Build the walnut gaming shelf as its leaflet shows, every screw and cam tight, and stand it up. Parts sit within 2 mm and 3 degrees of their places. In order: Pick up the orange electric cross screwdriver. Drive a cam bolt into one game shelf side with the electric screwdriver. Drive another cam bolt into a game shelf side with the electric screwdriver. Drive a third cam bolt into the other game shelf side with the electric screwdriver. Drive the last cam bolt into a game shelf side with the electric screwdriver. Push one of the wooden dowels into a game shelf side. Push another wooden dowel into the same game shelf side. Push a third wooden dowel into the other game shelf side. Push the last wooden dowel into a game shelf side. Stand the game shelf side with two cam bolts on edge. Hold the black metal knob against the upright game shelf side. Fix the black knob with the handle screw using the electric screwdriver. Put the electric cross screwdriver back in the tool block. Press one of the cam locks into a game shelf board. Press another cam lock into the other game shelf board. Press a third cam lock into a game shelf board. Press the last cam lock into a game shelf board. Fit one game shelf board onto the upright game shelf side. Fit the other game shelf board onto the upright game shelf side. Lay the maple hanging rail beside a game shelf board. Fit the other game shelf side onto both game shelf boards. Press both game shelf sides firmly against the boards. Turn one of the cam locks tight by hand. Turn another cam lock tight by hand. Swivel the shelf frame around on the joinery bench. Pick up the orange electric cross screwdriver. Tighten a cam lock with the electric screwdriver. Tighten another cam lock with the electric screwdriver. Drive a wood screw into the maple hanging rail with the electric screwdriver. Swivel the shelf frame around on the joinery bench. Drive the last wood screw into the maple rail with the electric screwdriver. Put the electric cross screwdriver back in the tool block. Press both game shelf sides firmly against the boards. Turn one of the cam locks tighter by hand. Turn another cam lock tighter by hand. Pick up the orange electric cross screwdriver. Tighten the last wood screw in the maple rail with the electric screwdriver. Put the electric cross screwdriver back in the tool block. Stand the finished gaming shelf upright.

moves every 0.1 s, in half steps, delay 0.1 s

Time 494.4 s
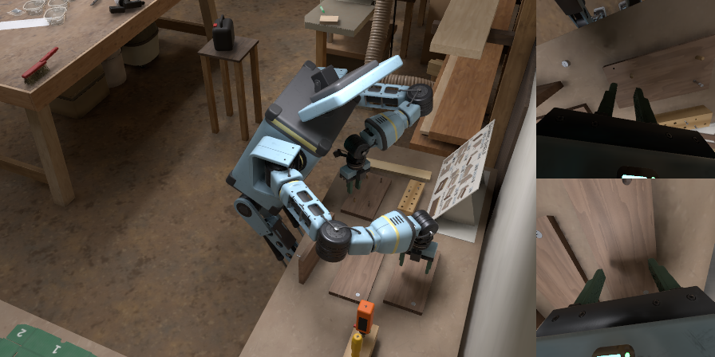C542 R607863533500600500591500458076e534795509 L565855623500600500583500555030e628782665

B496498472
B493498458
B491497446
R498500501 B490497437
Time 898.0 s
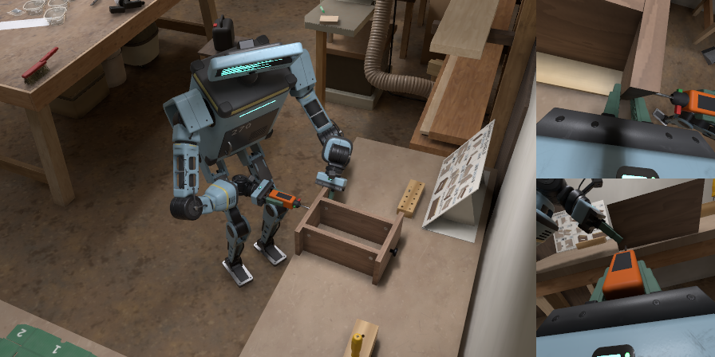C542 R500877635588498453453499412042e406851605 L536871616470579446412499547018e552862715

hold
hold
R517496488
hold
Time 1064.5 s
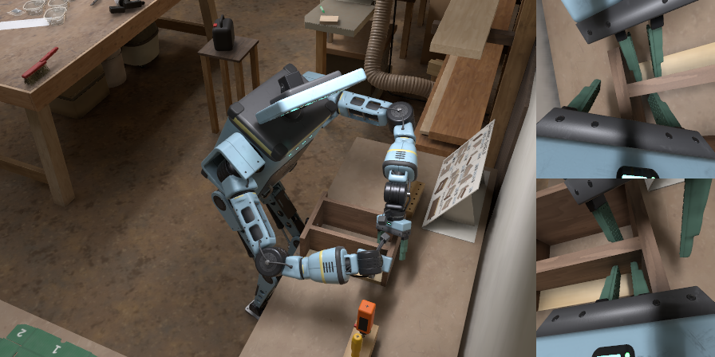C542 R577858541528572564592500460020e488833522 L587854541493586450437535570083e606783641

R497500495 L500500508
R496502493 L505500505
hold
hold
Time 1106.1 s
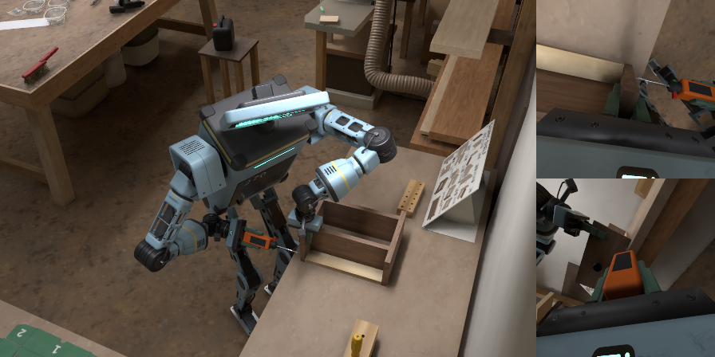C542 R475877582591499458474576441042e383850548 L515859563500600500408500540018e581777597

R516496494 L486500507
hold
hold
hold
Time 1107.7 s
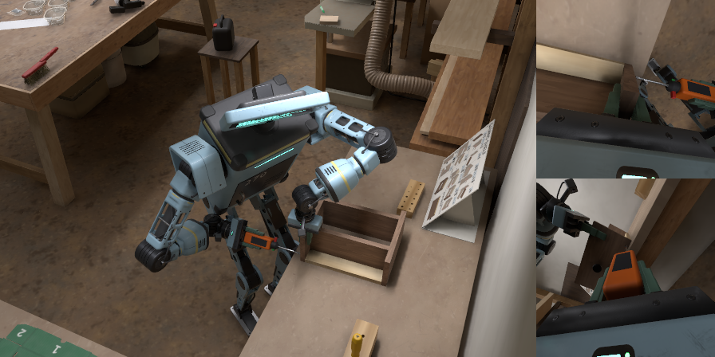C542 R476877582591499458474576441042e383850548 L515859563500600500408500540018e581777596

hold
hold
hold
R509498498 L488500505
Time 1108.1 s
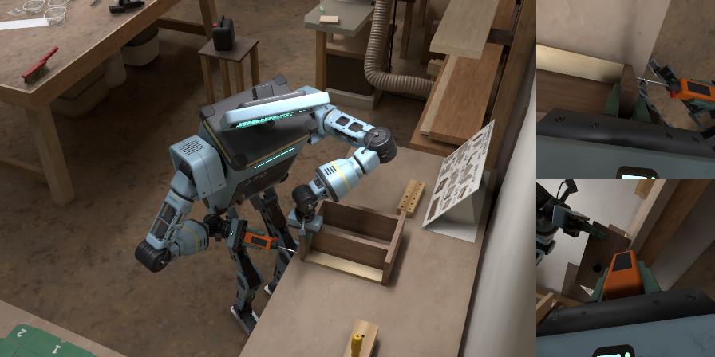C542 R476877582591499458474576441042e383850548 L515859563500600500409500540018e580777596

R506498500
R504498499 L493500504
R504498501 L493500502
L495500503
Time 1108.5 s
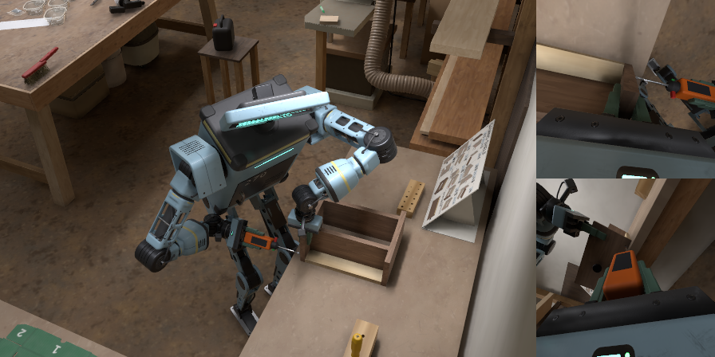C542 R476877582591499458474576441042e383850548 L515859563500600500409500540018e580777596

hold
L496500501
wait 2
R504498499 L495500503
R507498498 L493500502
R509498496 L491500504
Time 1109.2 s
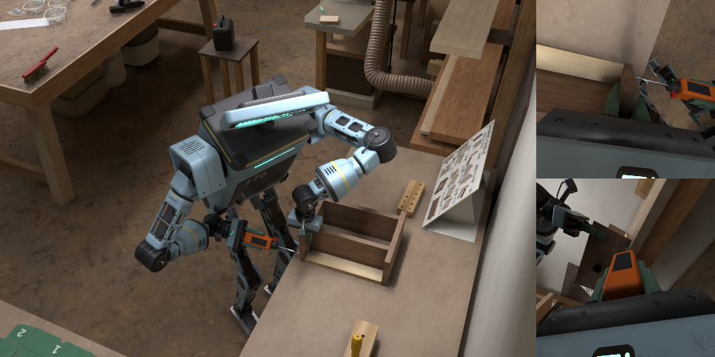C542 R476877582591499458474576441042e383850547 L515859563500600500409500540018e581777597

R514498495 L488500505
R514498493 L486500507
hold
hold
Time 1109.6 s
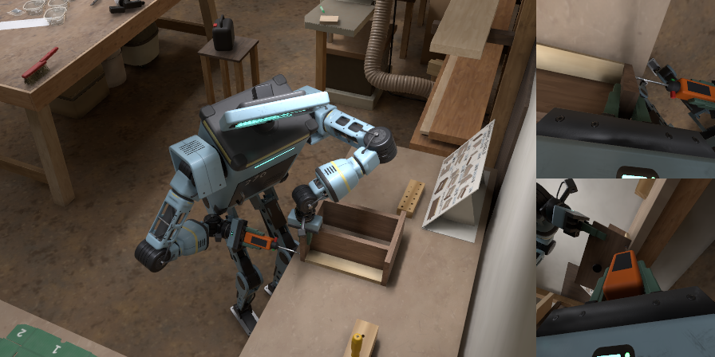C542 R476877582591499458474576441042e383850548 L515859563500600500409500540018e581777597

R516498494
hold
hold
hold
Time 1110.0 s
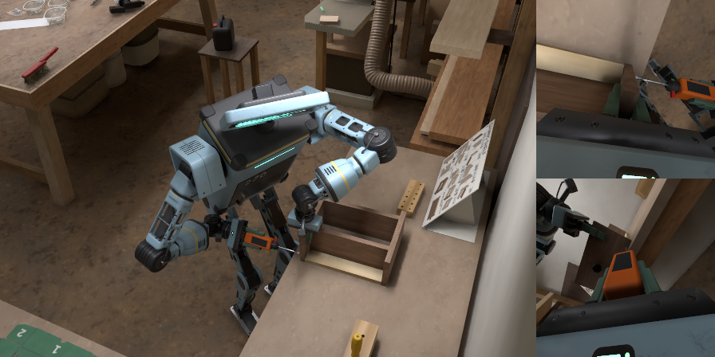C542 R476877582591499458474576441042e383850547 L515859563500600500409500540018e581777596

hold
hold
hold
R516496494
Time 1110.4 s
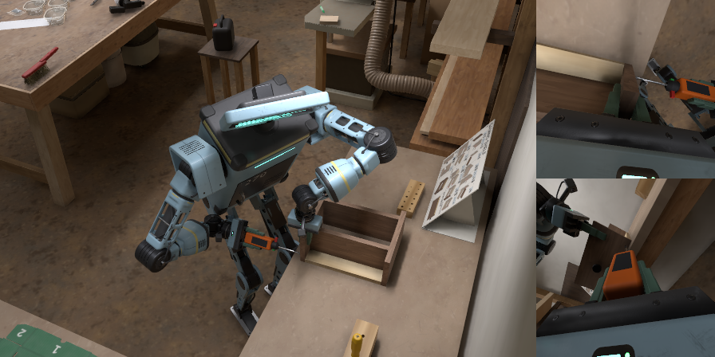C542 R477877582591499458474576441042e383850547 L515859563500600500409500540018e581777596

R516496492
R518498492
R518498492
hold
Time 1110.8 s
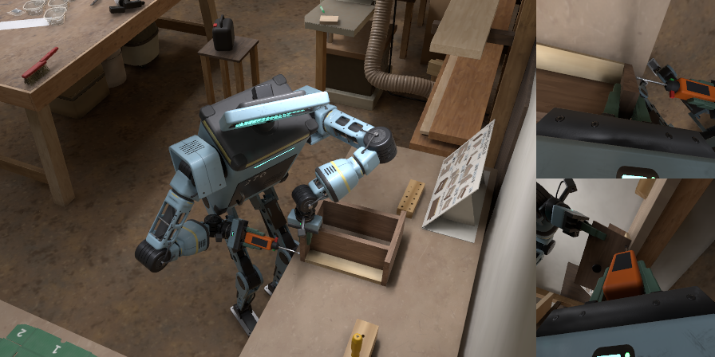C542 R477877582591499458474576441042e383850547 L515859563500600500409500540018e581777597

R518496492
hold
R518496492
R519498490
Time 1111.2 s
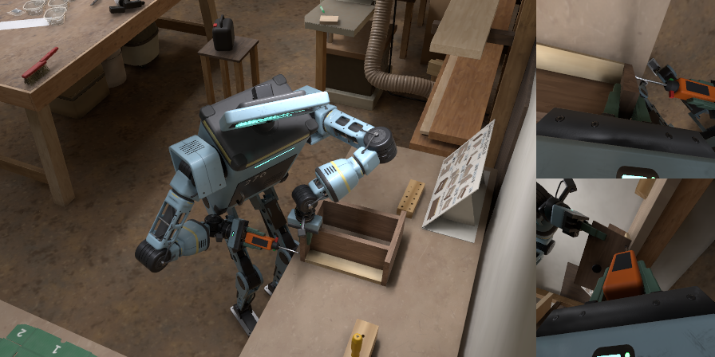C542 R477877581591499458473576441042e383850547 L515859563500600500409500540018e581777597

hold
hold
R518496492
R518496492
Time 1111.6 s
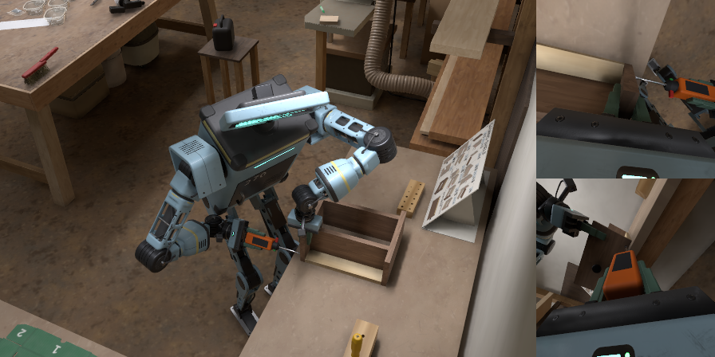C542 R477877581591499458474576440042e383850547 L515859563500600500409500540018e581777597

hold
R518498492
R518498492
R519496490
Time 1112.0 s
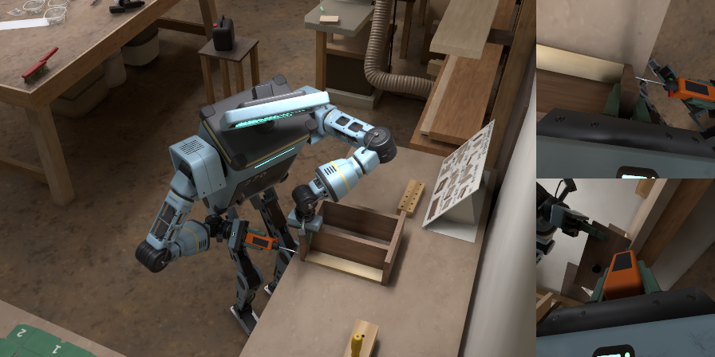C542 R478877581591499458474576440042e384850547 L515859563500600500409500540018e581777596

hold
hold
R520498493
hold
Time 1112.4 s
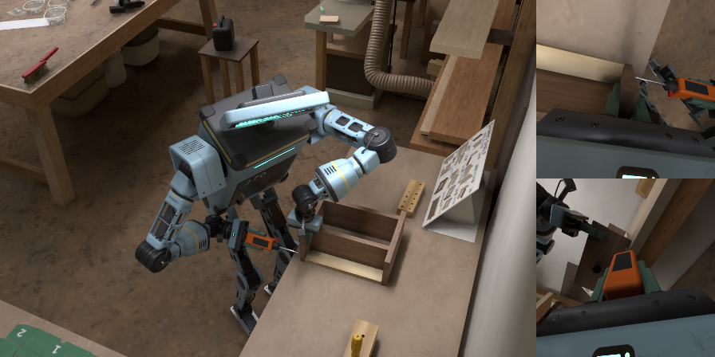C542 R478877581591499458474576440042e384850547 L515859563500600500409500540018e581777597

hold
hold
hold
R519496490
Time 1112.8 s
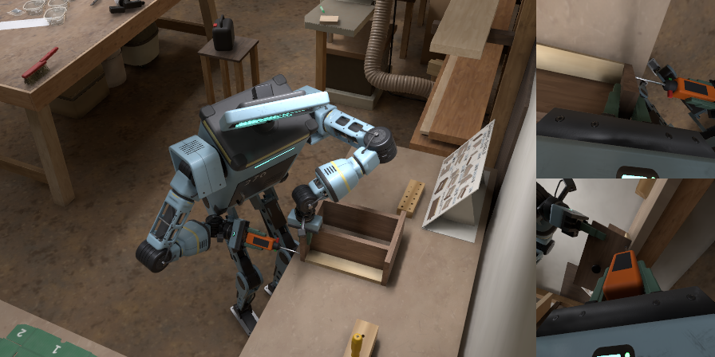C542 R478877581591499458474576440042e384851547 L515859563500600500408500540018e581777596

hold
hold
hold
hold
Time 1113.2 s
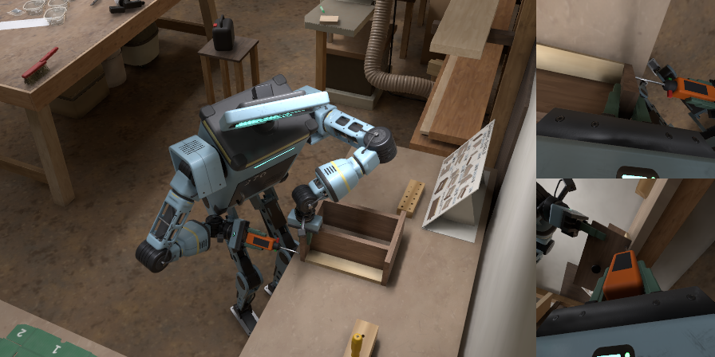C542 R478877581591499458474576440042e384850547 L515859563500600500408500540018e581777596

R518498492
hold
R518496492
R518496492
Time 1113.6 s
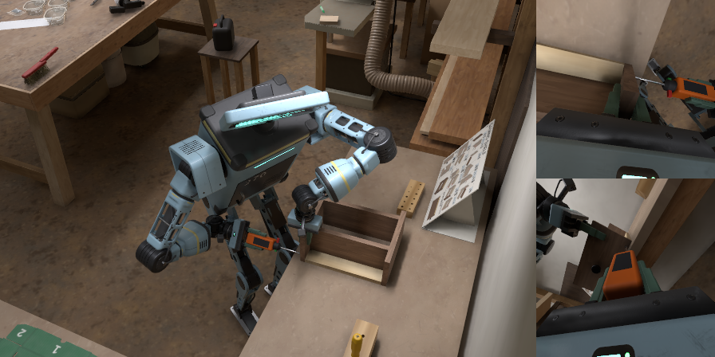C542 R478877581591499458474576440042e384851547 L515859563500600500408500540018e581777596

hold
hold
R519496490
hold
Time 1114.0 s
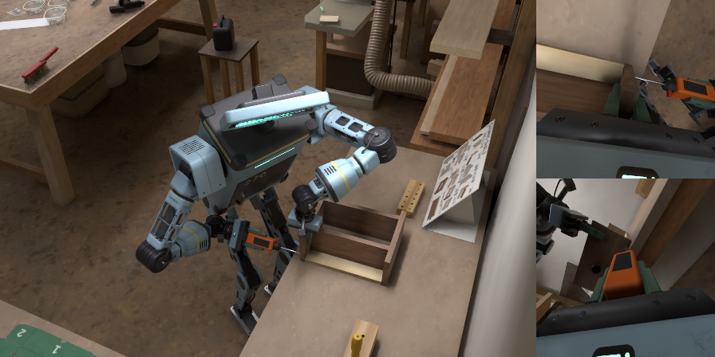C542 R478877581591499458473576440042e384851547 L515859563500600500408500540018e581777596

hold
R518498492
hold
R518496492
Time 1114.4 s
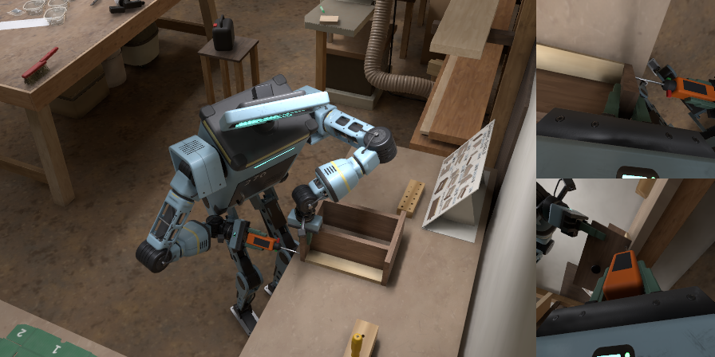C542 R479877581591499458474576440042e384851547 L515859563500600500408500540018e581777596

hold
hold
hold
hold
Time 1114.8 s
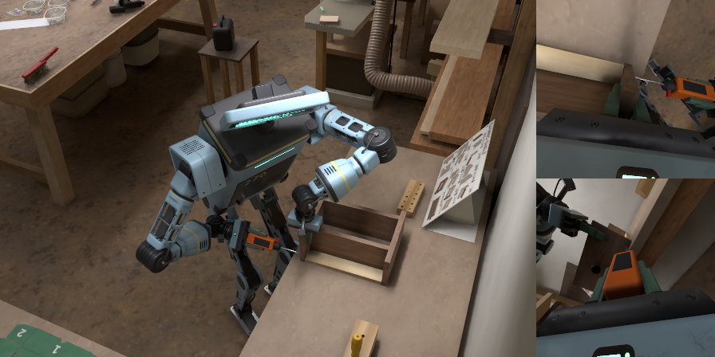C542 R479877581591499458473576440042e384851547 L515859563500600500408500540018e581777596

hold
hold
R518496492
hold
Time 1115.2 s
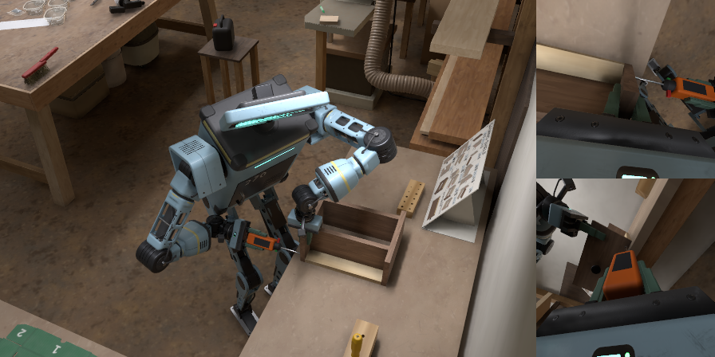C542 R479877581591499458473576440042e384851547 L515859563500600500408500540018e581777596

R519496490
hold
hold
hold
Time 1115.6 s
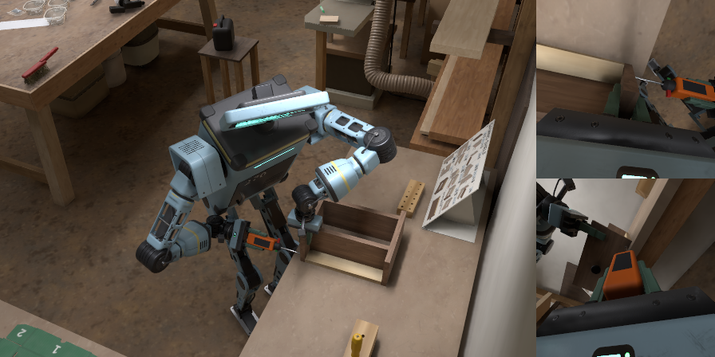C542 R479877580591499458474576440042e384851547 L515859563500600500408500540018e581777597

R518498492
hold
R518496492
hold
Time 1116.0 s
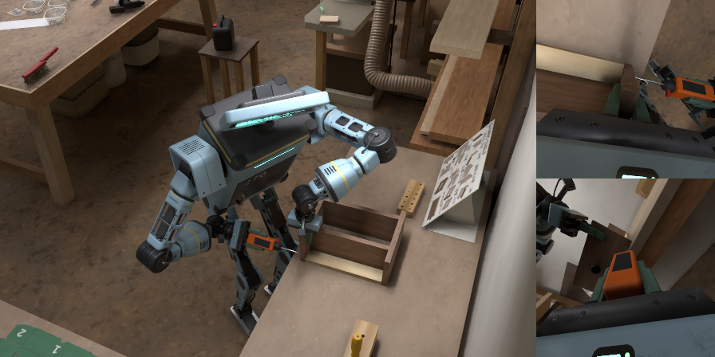C542 R479877580591499458474576440042e384851547 L515859563500600500408500540018e581777597

R519496490 L484500506
R521496491 L482500508
R523496489 L479500509
R526496488 L479500509
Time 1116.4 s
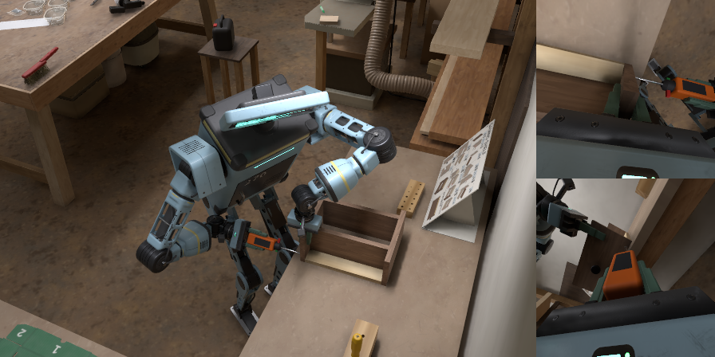C542 R479877581591499458473576440042e384851547 L515859564501600500408501540018e580777596

R528496486 L479500509
L479500509
hold
hold
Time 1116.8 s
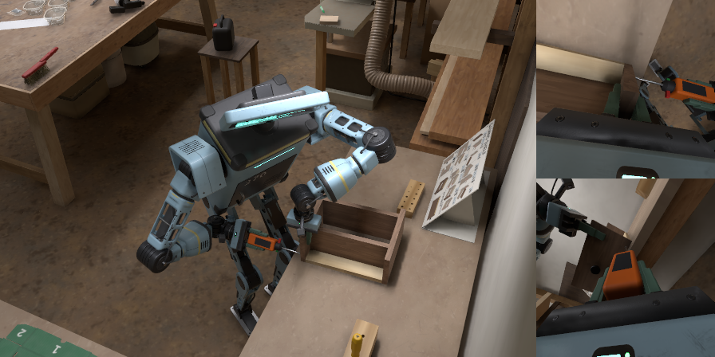C542 R480877580591499458473575440042e385851547 L515859563502600499408502540018e580777596

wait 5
R521496489 L479500509
R518496492 L484500508501502504500
R512496495 L488500505500502502500
R504496499 L493500502500500500500
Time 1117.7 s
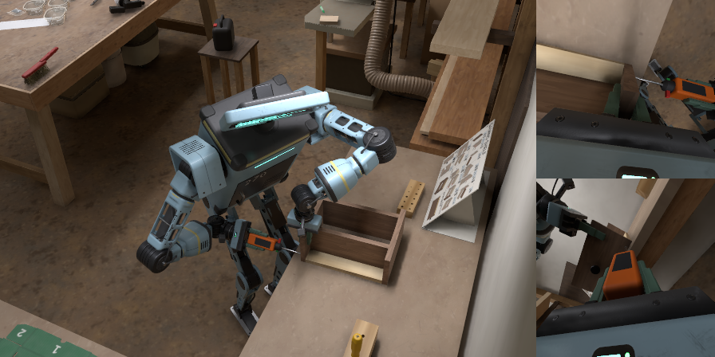C542 R480877580591499458473575440042e384851547 L515859563501600500408501540018e580777596

R491496504 L495498503499500498500
R475498510 L496498501497500495522
R461498517 L498500500
R456500520
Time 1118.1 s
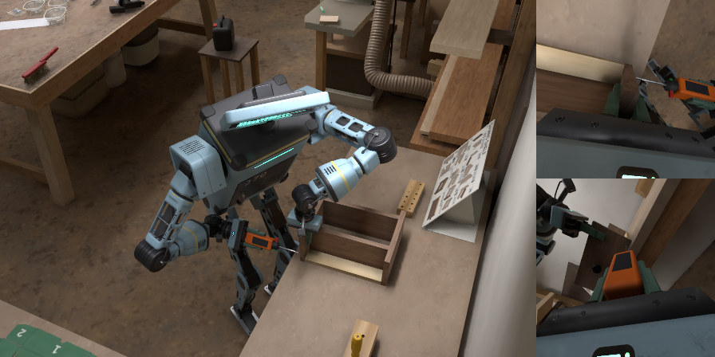C542 R475876582591499459474577441042e381849548 L515859563500600499408500540032e580777596

R468500515
R482500508
R491500504
hold
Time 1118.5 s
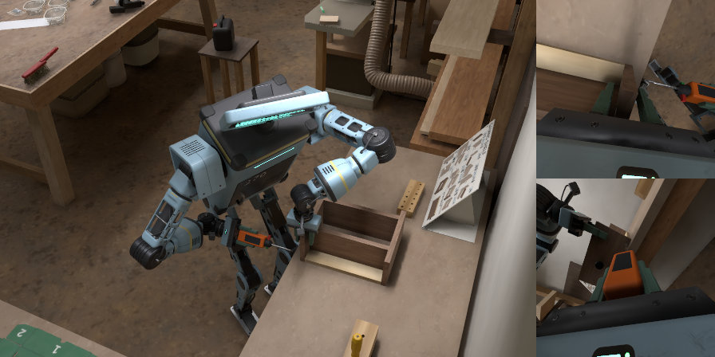C542 R470877584591499459474577441042e379848549 L515859564502600499408502540040e580777596

hold
hold
R506492475508506492500e509500490 L500484500
R514484446519514482500e512498484 L500468500
R522476413530524472500e513496481 L500450502
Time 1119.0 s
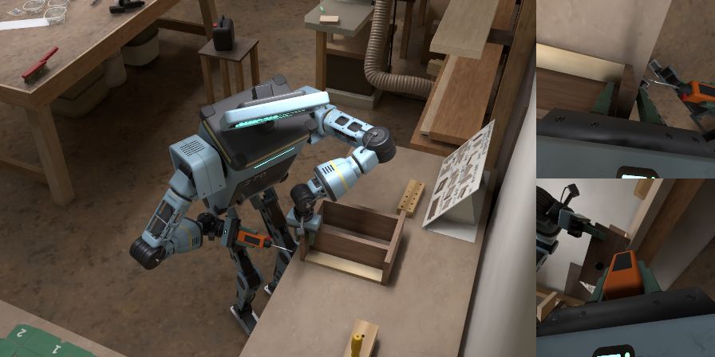C542 R470876582590498457475579444042e379848548 L515858564502600499408502540040e580776596

R526470389539530466500e514494477 L498436501
R527470377542532463500e515492473 L498430501e499456514
R525474376544530464500e517490473 L498436501e499460514
R527476377544530464500e517490471 L498454501
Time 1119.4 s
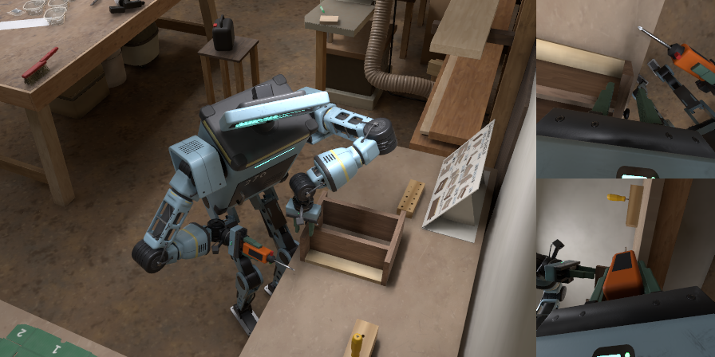C542 R476870556576493435488596476042e383846541 L515843564502600498408502540040e580766600

R526478379544530466500e520490470 L500474500
R526482379545528468500e520486470 L500488500
R526482381547528470500e518482467 L500496500
R523480384551528469500e520482468
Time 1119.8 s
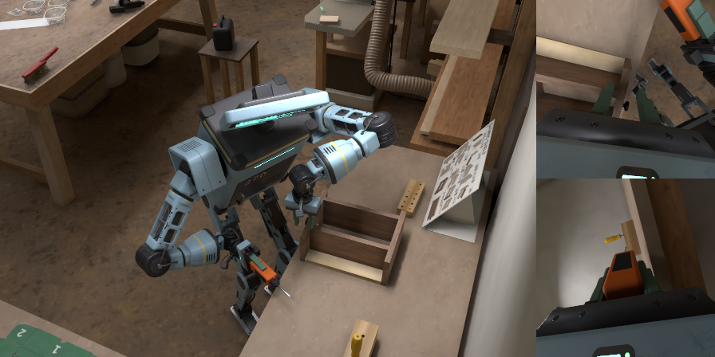C542 R482867529558503419511599511042e388843535 L514837564502600499408502540040e580764600

R519476391551530469500e520482468
R514474401551532469500e522482470
R512470412553532468500e523482473
R506468427552534466500e523486475
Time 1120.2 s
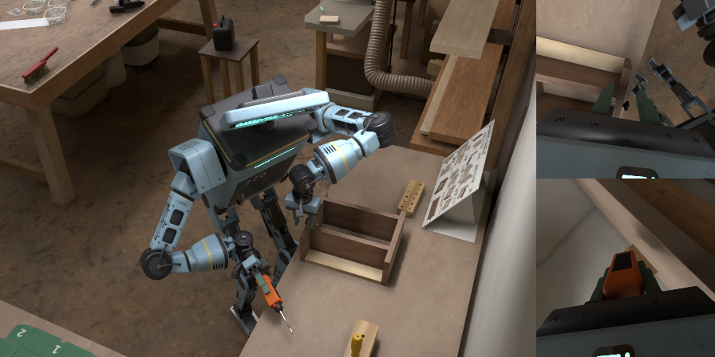C542 R486862506540525412538582541042e392839528 L515837564502600499408502540040e580764600

R498464440550536465500
R493464453548538466500
R488464464546540466500
R482464473543544467500
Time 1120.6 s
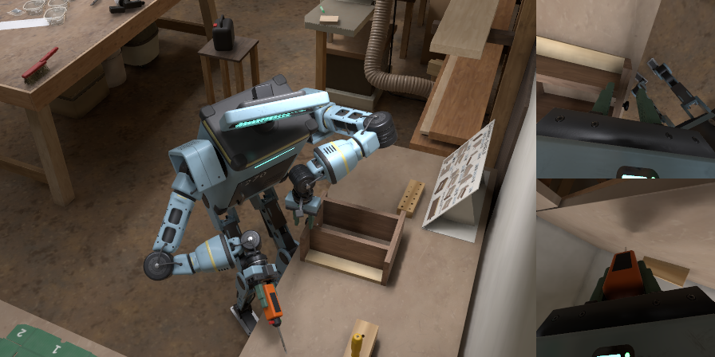C542 R485854493525550417570550551042e397838524 L514838564502600499408502540040e580764600

R476462480543546469500e532498487
R471464485540550471500e532500487
R469464490536552472500e537506491
R467466498535554474500e523476475
